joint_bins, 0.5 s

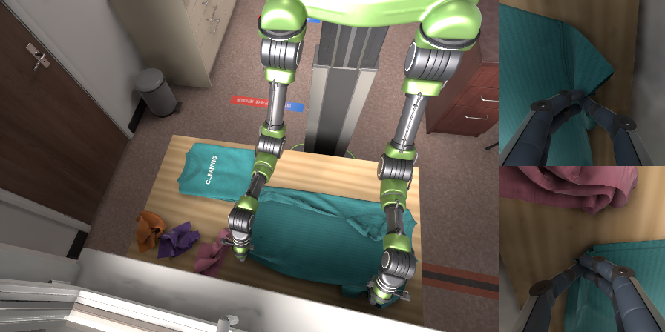R joints 7 20 84 6 -65 170, 657 -281 841, 0 -1 -100, -100 -4 0, 0, tips 0 -4 145, 12 5 146, -12 8 147. L joints -1 29 76 8 -65 168, 706 199 872, 0 0 -100, 98 -20 0, 0, tips 0 5 145, 12 -5 146, -12 -7 146. Torso joints 615. Base. Camera 821 -90 2022, -41 -20 -89, -21 97 -11

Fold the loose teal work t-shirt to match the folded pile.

130 119 149 130 116 128 1 128 128 128 128 128 128 128 128 128 128 112 175 126 97 133 0 128 128 128 128 128 128 128 128 128 128 128 128 128
